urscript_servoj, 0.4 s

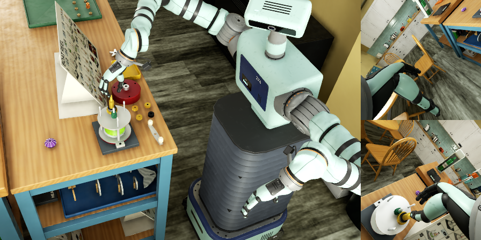R joints 111 63 -87 100 100 -76 81, 584 -138 222, -1 0 -100, 99 12 -1, 26, tips 12 20 105, 20 58 106, 5 59 105. L joints -27 83 65 123 121 -99 53, 357 449 248, 0 0 -100, -100 0 0, 81, tips 13 10 103, 18 -89 104, 3 -90 105. Torso joints 214. Base. Camera 854 865 1188, -33 -60 -73, -91 40 8
servoj([1.9419, 1.0962, -1.5182, 1.7402, 1.7427, -1.3256, 1.4173]) # right
rq_move(172) # right
set_thumb([0.012, 0.020, 0.105]) # right
set_index([0.020, 0.058, 0.106]) # right
set_middle([0.005, 0.059, 0.105]) # right
servoj([-0.4679, 1.4566, 1.1358, 2.1437, 2.1137, -1.7318, 0.9209]) # left
rq_move(0) # left
set_thumb([0.013, 0.010, 0.103]) # left
set_index([0.018, -0.089, 0.104]) # left
set_middle([0.003, -0.090, 0.105]) # left
set_torso([0.214])
set_base([0.000, 0.000, 0.0000])

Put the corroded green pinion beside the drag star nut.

servoj([1.8993, 1.0678, -1.5290, 1.7457, 1.6648, -1.2868, 1.4522]) # right
set_middle([0.005, 0.058, 0.106]) # right
servoj([-0.4680, 1.4550, 1.1369, 2.1439, 2.1150, -1.7325, 0.9201]) # left
set_base([0.000, 0.000, 0.0002])
